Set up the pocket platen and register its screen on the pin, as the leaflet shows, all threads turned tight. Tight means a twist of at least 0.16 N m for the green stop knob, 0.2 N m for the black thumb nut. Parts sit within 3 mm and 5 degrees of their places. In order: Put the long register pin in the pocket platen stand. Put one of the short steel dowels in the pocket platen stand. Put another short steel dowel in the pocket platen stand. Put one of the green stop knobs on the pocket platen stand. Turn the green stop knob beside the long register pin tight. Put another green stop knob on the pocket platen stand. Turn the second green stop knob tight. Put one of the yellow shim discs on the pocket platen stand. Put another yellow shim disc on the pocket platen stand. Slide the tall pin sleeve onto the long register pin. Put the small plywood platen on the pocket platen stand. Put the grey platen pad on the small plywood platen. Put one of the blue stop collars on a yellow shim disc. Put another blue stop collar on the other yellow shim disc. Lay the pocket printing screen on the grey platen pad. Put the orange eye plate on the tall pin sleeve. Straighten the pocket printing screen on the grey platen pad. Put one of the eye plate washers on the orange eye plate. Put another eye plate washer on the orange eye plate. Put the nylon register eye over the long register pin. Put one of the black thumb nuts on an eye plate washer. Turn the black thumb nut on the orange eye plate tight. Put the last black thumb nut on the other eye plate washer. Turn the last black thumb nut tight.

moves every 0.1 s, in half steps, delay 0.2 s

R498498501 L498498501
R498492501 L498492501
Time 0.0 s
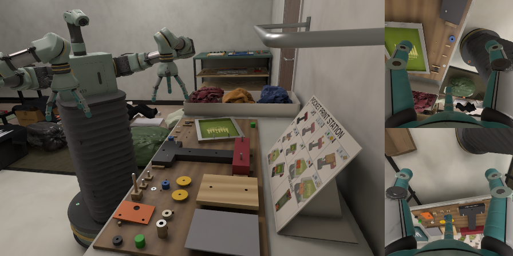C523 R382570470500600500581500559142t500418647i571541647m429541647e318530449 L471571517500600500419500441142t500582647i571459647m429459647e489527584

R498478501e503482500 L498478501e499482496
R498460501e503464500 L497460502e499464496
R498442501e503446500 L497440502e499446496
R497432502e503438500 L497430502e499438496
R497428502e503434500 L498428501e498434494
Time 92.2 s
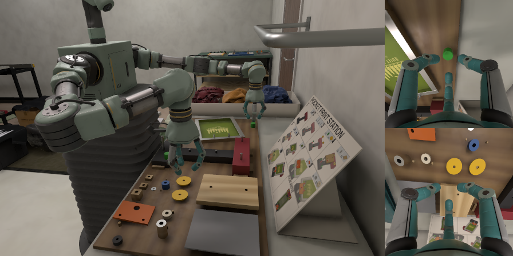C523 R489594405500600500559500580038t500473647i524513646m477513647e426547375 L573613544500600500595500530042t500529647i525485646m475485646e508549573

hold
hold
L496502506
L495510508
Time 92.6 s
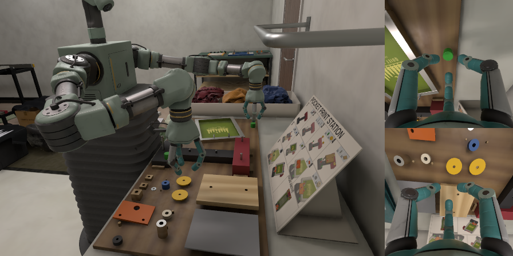C523 R490595404500600500559500580038t500473647i524513646m477513647e427547375 L573613543500600500595500530042t500529647i525485646m475485646e508549573

L495524510
L495534510
L495540510500498500500
L494538507t500495499i497502500m503502500
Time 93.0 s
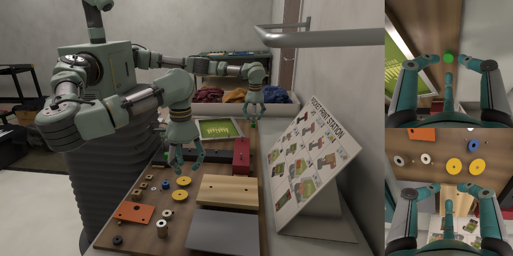C523 R490595404500600500559500580038t500473647i524513646m477513647e427547375 L573616544500600500595500530042t500529647i525485646m475485646e508550573

L495530504t500494499i496502500m504502500
L496518501t500494500i496502500m504502500
Lt500496500i496502500m504502500
Lt500496500i496503500m504503500
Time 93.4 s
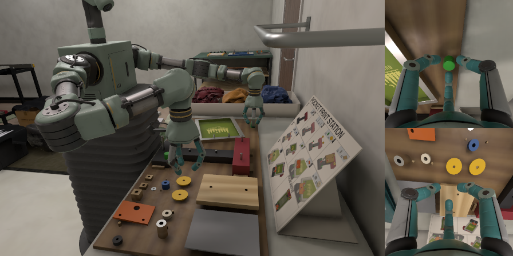C523 R490595404500600500559500580038t500473647i524513646m477513647e427547375 L573622545500600500595500531033t500524646i522487646m478487646e507553571

Lt500495500i496503500m504503500
Lt500495500i496503500m504503500
Lt500495500i496502500m504502500
Lt500499500i499500500m501500500
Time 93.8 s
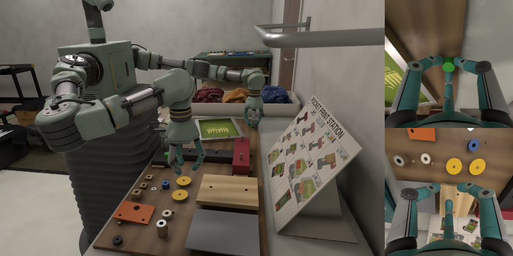C523 R490595404500600500559500580038t500473647i524513646m477513647e427547375 L573622545500600500595500531023t500519647i518490647m482490647e507554571

Lt500495498i494504497m507504497
Lt500490495i488507493m513507493
Lt500487493i483510490m517510490
Li484509491m515509491
hold
